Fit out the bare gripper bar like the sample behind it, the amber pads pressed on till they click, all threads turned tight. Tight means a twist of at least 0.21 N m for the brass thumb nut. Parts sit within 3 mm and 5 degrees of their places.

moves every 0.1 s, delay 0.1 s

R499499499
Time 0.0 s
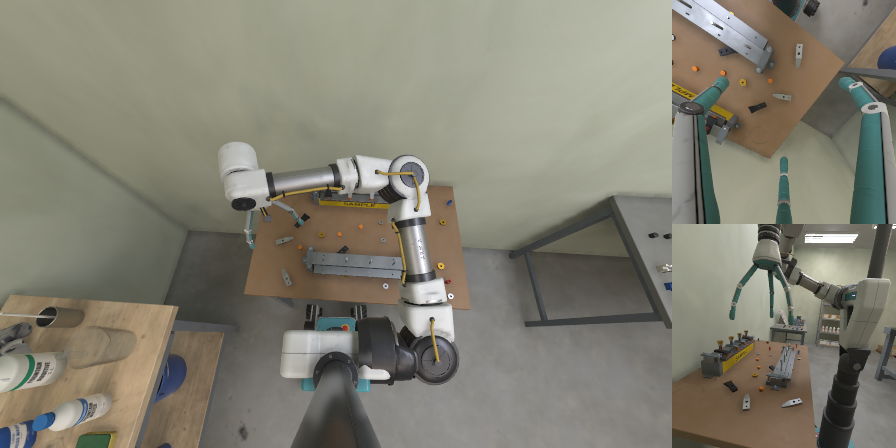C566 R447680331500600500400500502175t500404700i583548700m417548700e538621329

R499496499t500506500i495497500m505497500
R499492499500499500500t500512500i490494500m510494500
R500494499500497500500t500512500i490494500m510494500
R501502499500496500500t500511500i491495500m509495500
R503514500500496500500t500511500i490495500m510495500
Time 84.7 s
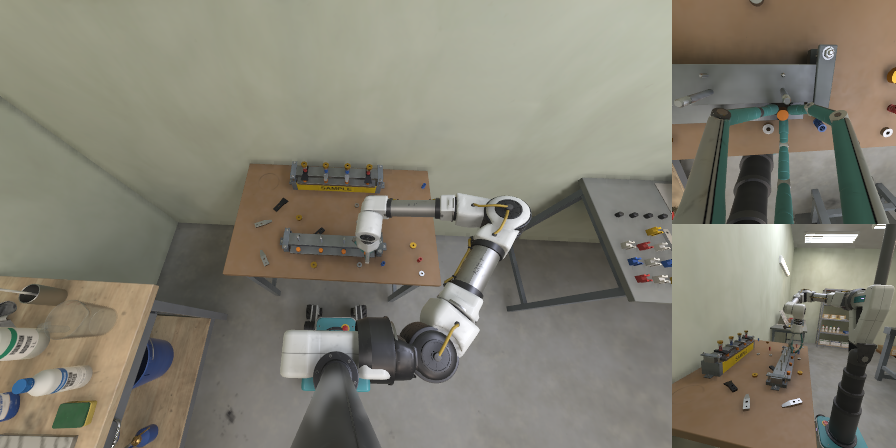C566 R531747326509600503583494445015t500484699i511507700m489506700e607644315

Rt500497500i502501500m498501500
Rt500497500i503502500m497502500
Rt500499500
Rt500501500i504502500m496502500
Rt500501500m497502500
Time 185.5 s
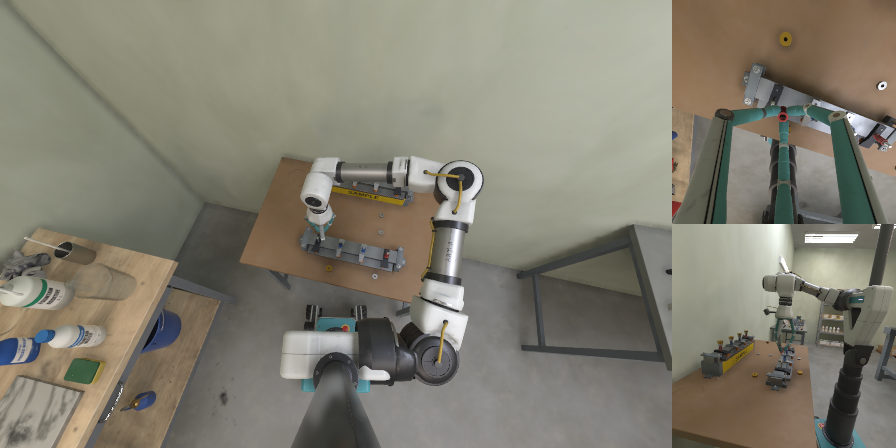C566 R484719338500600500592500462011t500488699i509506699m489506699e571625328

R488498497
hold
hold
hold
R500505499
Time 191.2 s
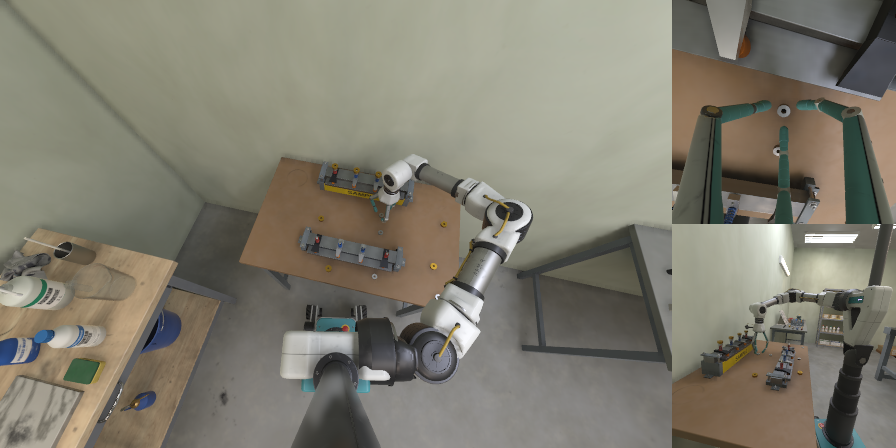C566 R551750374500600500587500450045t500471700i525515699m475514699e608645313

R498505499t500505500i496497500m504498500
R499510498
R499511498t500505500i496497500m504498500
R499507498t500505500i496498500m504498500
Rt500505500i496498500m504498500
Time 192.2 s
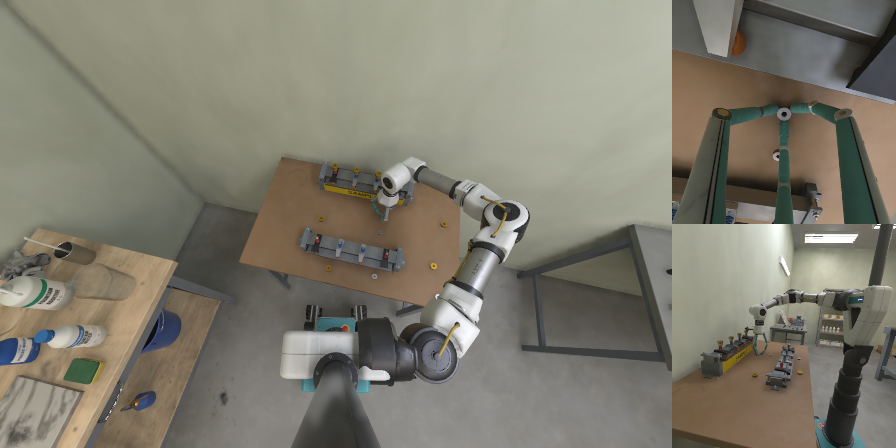C566 R551753374500600500587500450021t500484699i515509699m485509699e608647314

Rt500501500i499499500m501499500
R499499498t500504498i494496498m506496498
R498491497t500508496i489493495m511493495
R496482494t500511495i486492494m514492494
R491472484t500510497
R485468472
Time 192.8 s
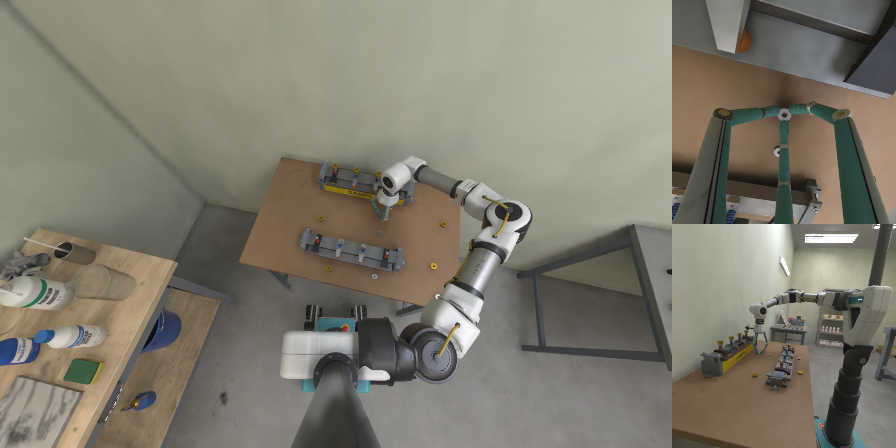C566 R550750372500600500587500450016t500487698i513507699m487508699e609646313

R478465460m513492495
R474463452i487494496e509477488
R472461448
R471461446
R471462445
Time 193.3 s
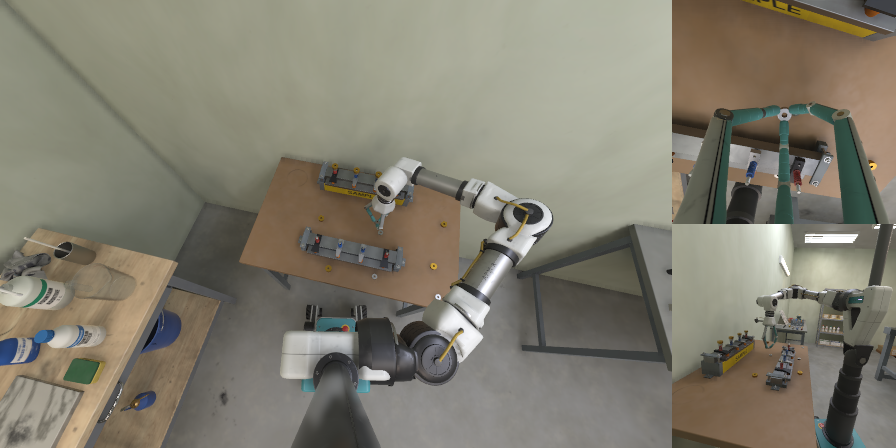C566 R541735355500600501587500450016t500487699i513508699m487508699e612637309

R471464445
R472466447
R473469450e496481497
R477476457e494484499
R481484465e495488500
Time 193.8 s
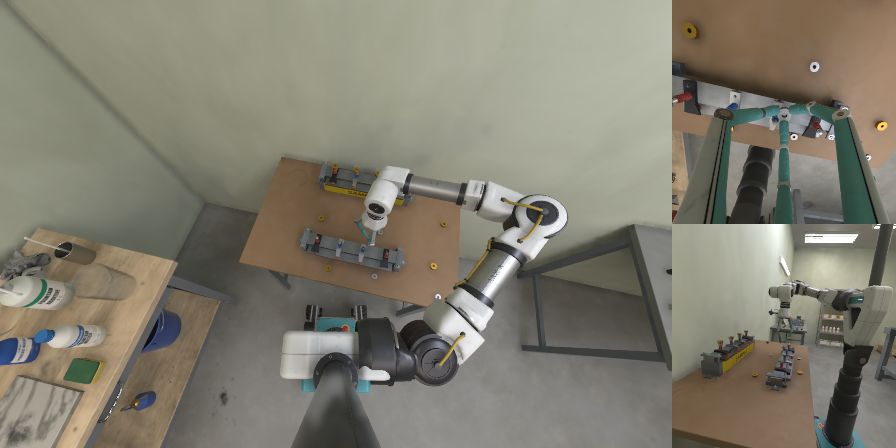C566 R530721334500600501587500450016t500487699i513508699m487508699e612629307

R487491478
hold
R497498496
hold
hold
R499507499
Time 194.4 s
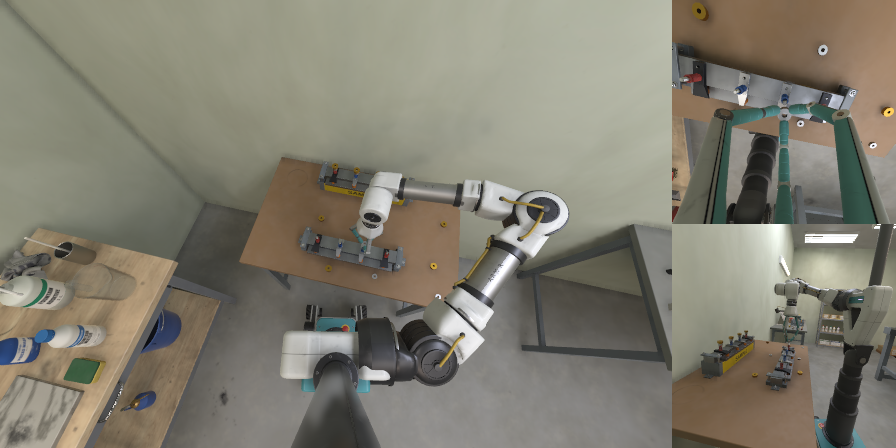C566 R526718327500600500587500450016t500487699i513508699m487508699e610625308

R500516500
R500523500
R499524499
R499519499
R498513498
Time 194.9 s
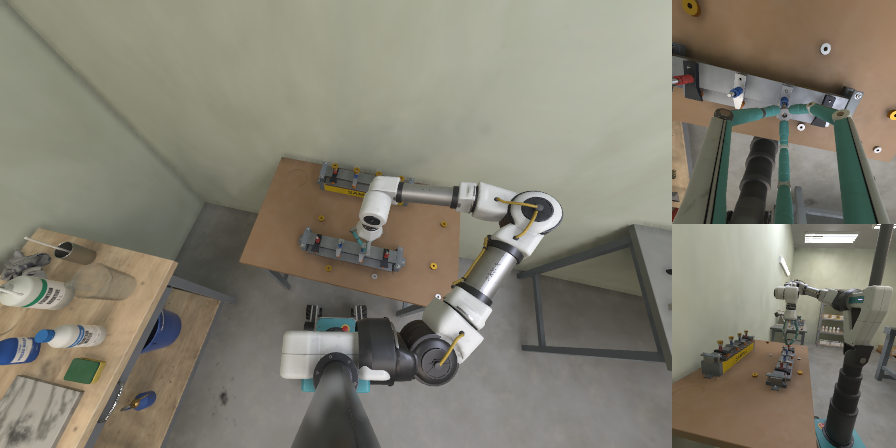C566 R526725327500600500587500450016t500487699i513508699m487508699e609628309

R499509499
R499508499
R499506499
hold
hold
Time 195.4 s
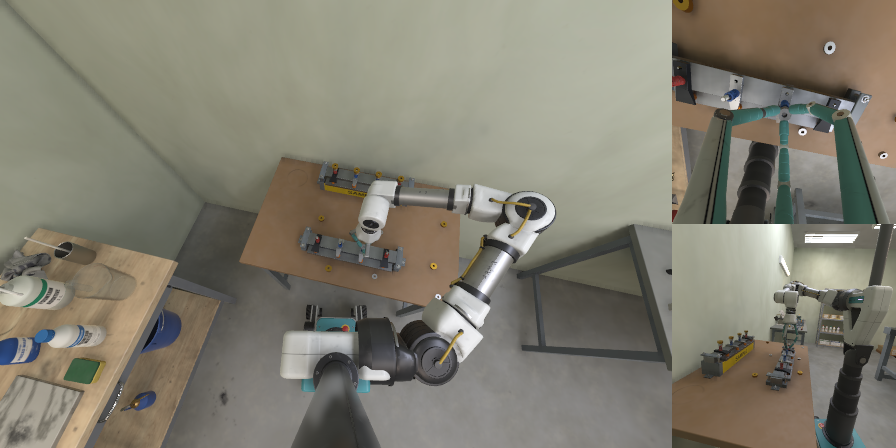C566 R526730327500600500587500450016t500487699i513508699m487508699e609631310

Ri487494495m514493494
hold
hold
R499501499
R499504499
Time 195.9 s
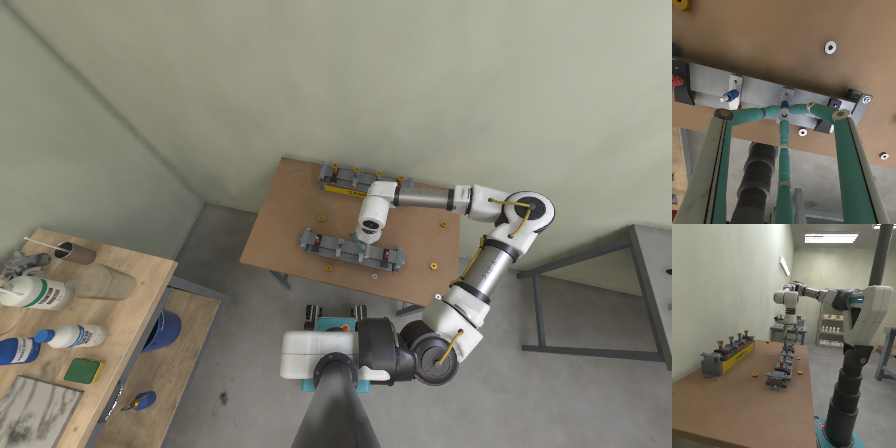C566 R526730327500600500587500450016t500487699i513508699m487508699e609631310

R499506499
R499506499
hold
R499502499
hold
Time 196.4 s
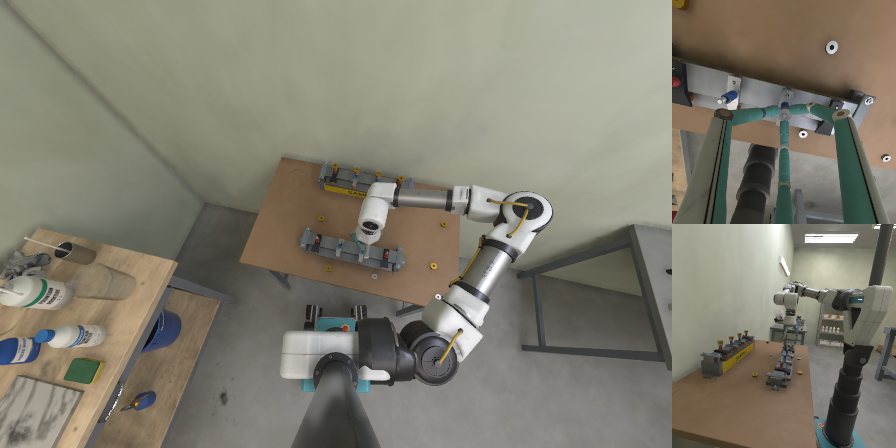C566 R526732327500600500587500450016t500487699i513508699m487508699e609632311

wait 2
R499498499t500507498i490496496m510494496
Rt500502499i496499499m504498499
R499497499t500499500i501500500m499500500
R499495499t500499500i501500500m499501500e502496497
R500489498t500498500i502501500m499501500
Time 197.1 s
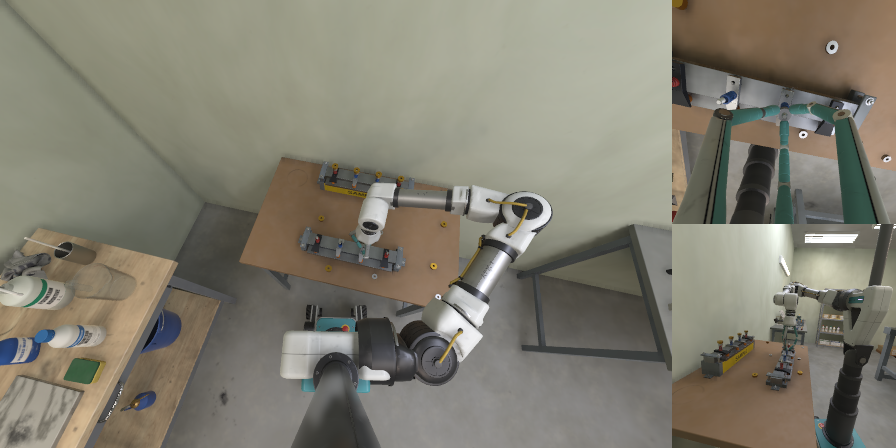C566 R526733327500600500587500450018t500486699i514509699m486509699e609632311

R502482497t500498500i502501500m498501500
R512476491t500493500i504503500m495503500
R525475483t500488500i509505500m490505500
R540480474m492504500
R551488468t500494500e552509442
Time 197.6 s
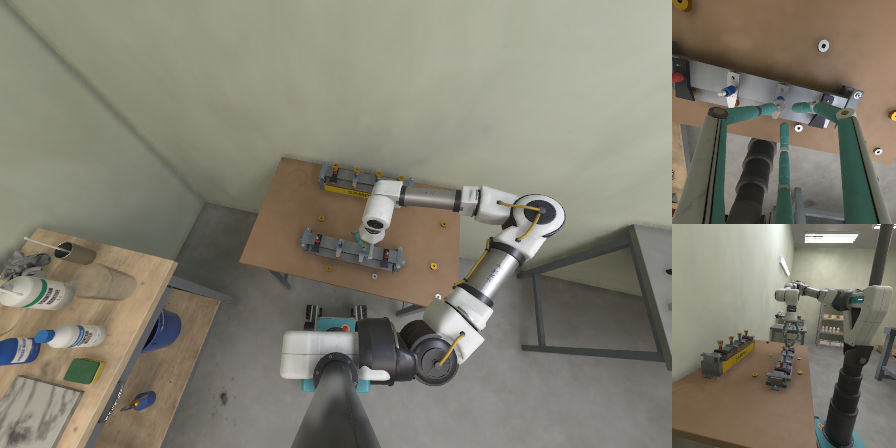C566 R530726324500600500587500450033t500477699i519512699m480512699e614629306

R557496465e555517432
R558502463e551525426
R558506462e549534418
R557509463
R556512463
